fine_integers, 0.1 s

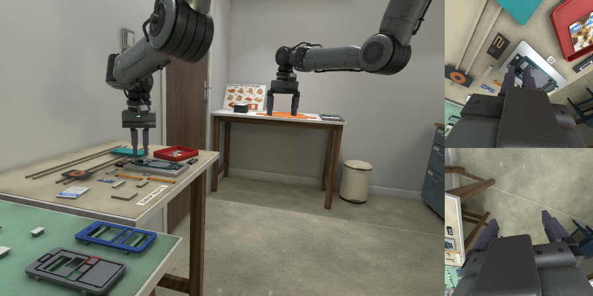R 462 -120 165, 0 0 -100, 0 -100 0, 94. L 341 410 56, 1 0 -100, -2 -100 0, 20. Base. Camera -488 376 268, 94 -26 -24, -25 -97 4
46169,-12015,16471,-31410,3,12,9400,34077,41039,5604,-31405,359,-97,1992,0,0,0

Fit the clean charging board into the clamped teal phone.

46189,-12027,16479,-31416,4,1,9400,30237,44179,5555,-31222,3179,-43,1992,-2,12,0
